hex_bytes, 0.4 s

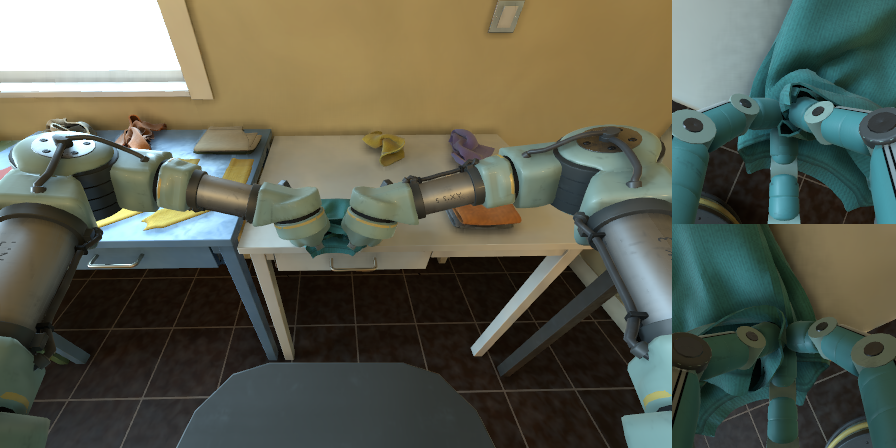R 59 458 463, 0 79 62, 50 53 -68, 3, tips 0 -10 145, 9 4 144, -8 4 144. L -60 459 463, 0 79 62, 49 -53 69, 4, tips 0 11 145, 8 -4 144, -8 -5 144. Base. Head 0 43. Camera 1302, 0 69 73, 100 0 0

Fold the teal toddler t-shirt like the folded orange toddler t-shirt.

7F980C813800800800FFF8007C081A83E8208157C282181A7FA7F5810800800800FFF8008268188377DD8257D57E181B800800800800800
